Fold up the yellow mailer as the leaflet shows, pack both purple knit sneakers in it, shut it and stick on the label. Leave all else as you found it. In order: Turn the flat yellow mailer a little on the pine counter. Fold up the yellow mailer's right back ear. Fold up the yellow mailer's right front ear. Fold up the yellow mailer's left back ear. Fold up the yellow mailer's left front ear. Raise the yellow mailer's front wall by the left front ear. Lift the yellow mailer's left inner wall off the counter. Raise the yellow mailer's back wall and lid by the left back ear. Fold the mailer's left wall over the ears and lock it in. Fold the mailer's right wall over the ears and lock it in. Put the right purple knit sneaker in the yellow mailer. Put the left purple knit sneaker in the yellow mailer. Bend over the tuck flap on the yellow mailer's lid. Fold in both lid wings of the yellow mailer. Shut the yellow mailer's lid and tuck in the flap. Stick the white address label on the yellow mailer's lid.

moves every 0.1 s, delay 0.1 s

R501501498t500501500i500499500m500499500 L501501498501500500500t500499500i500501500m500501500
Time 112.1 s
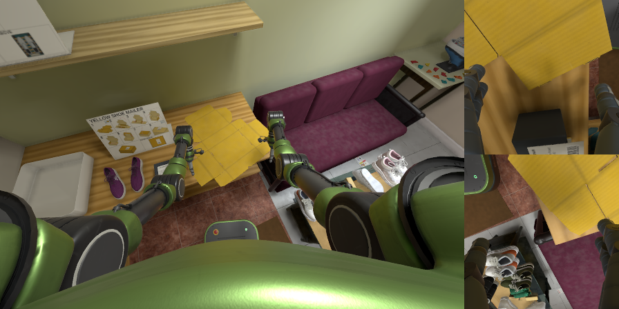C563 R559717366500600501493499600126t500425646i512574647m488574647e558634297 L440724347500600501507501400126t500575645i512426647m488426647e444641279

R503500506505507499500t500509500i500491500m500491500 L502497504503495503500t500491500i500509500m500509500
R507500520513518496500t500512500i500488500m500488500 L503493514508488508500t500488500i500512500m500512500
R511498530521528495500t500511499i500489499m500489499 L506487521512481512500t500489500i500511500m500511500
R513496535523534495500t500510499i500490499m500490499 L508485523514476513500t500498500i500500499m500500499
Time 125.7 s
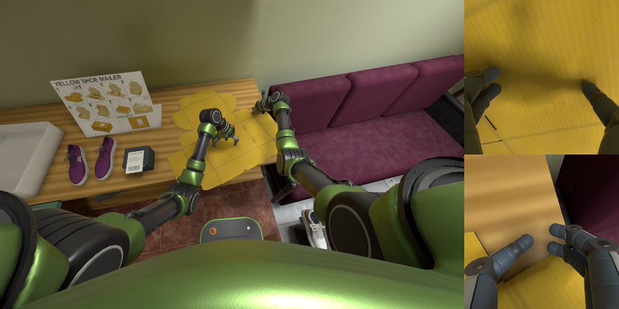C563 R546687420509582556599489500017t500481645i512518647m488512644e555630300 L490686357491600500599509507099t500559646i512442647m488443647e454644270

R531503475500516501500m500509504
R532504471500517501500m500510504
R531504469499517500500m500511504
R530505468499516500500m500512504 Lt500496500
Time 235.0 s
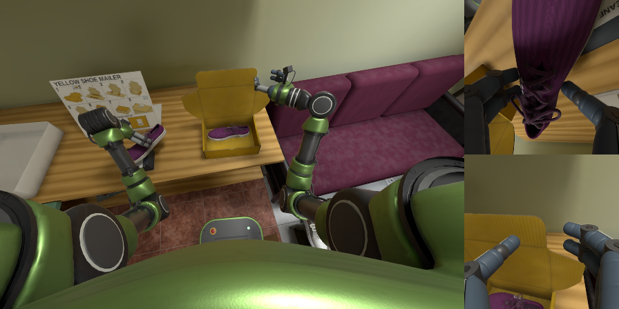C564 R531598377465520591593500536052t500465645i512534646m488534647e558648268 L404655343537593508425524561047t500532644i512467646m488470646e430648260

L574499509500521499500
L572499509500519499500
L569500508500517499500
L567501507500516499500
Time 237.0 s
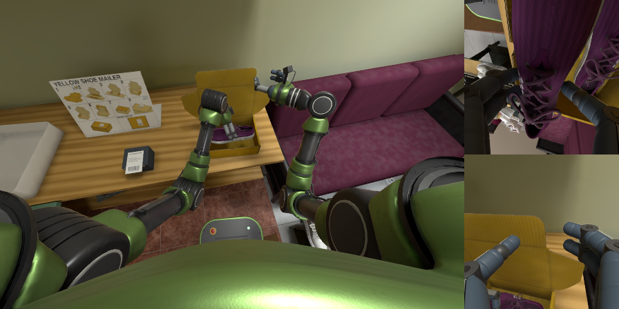C564 R531598377465520591593500536052t500465645i512534646m488534647e558648268 L500656355532592480490524596047t500532644i512467646m488470646e459641273

hold
L499516498
L499532497
L499546497
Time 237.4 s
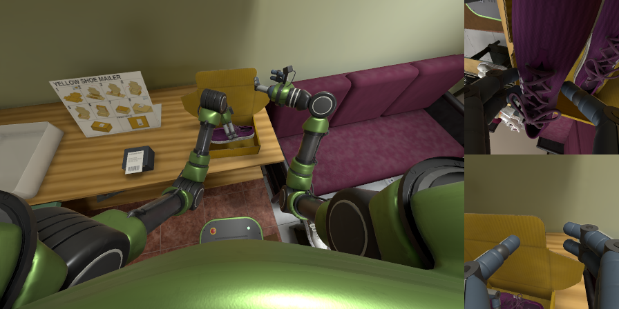C564 R531598377465520591593500536052t500465645i512534646m488534647e558648268 L500657355533592480490525596047t500532644i512467646m488470646e458641273

L499548498
L499547498
L499542498
L500535498
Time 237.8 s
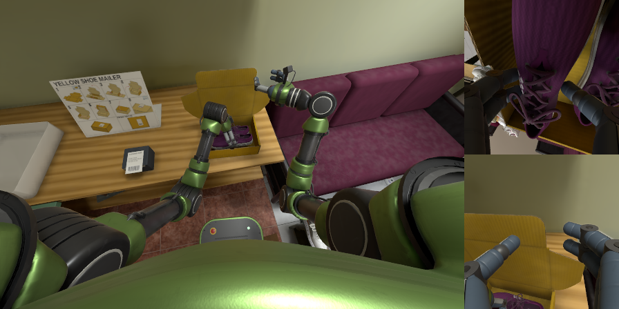C564 R531598377465520591593500536052t500465645i512534646m488534647e558648268 L500675355533592479490525596047t500532644i512467646m488470646e456645267

L500526499
L500515499
Lt500478494m500515496
hold
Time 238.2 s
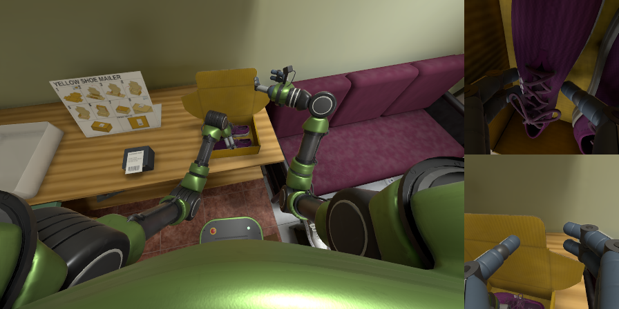C564 R531598377465520591593500536052t500465645i512534646m488534647e558648268 L500683355533592480490525596047t500532644i512467646m488470646e456645265

hold
L499500498
hold
hold
hold
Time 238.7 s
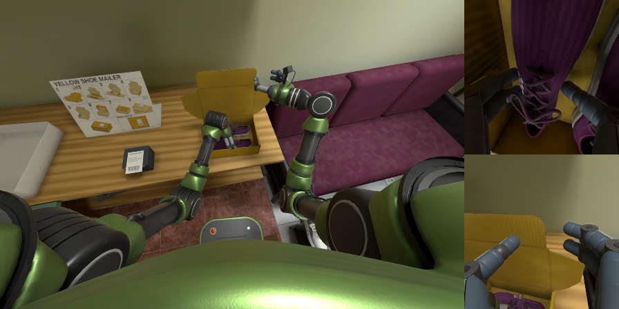C564 R531598377465520591593500536052t500465645i512534646m488534647e558648268 L499683355533592480490525596047t500532644i512467646m488470646e456645265

L499499498
hold
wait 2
R498499500 Lt500479494i500520495
R492494507 Lt500490498i500510498m500507498
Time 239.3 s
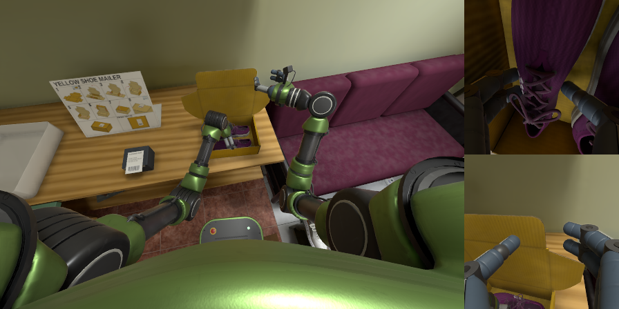C564 R531598377465520591593500536052t500465645i512534646m488534647e558648268 L499683355533592480490525596047t500532644i512467646m488470646e456646265

R484489516 Lt500501500i500500501m500499500
R478484523500499500500 L500494499t500501500i500498500m500498500
R475483526 L500487500t500502500i500497500m500497500
R473484525 L500472501t500502500i500497500m500497500
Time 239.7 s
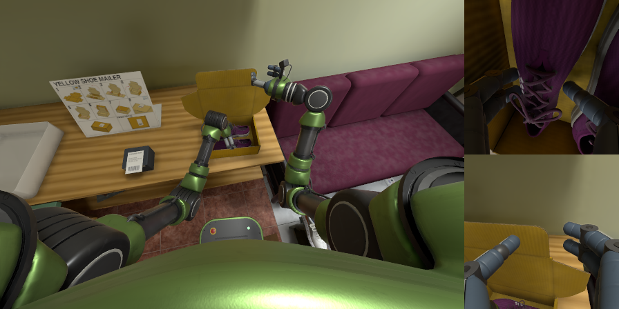C564 R526594383465520591593500536052t500465645i512534646m488534647e557645277 L499682355533592480490525596052t500535645i512465647m488468646e456645266

R471486522 L500460502500499500500t500505500i500495500m500493500
R468489518500500500500 L498449503499498499500i500497500m500493500
R466493514 L494446503498495496500t500504501m500495501
R463496510 L483452503493487488500
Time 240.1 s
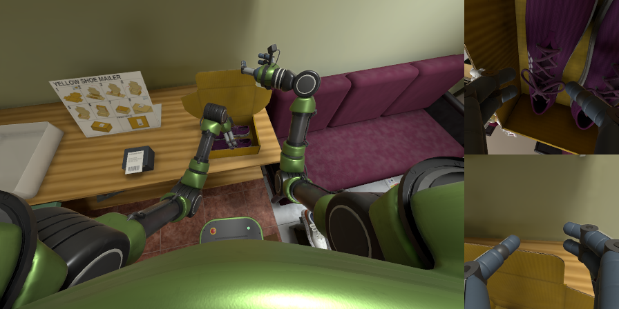C564 R516590391464521591593500536052t500465645i512534646m488534647e552641284 L499668356534592480488525596061t500539645i512461646m488461646e457643270

R461499507 L473462503489477480500
R460501505 L464475502485470474500
R462502504 L461485502483467472500
R466504502 L460491501482466472500
